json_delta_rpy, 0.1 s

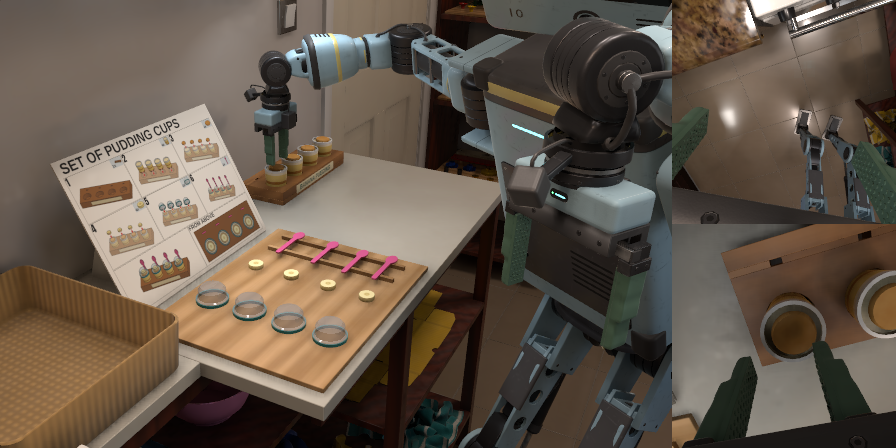R 260 -717 968, -2 -1 -100, -86 -51 2, 44. L 507 362 1225, 0 0 -100, 0 -100 0, 110. Base. Camera 970 736 1560, -47 -77 -43, -86 51 2

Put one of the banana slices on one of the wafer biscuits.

{"right": {"position": {"x": 4.4, "y": 20.7, "z": -1.3}}}
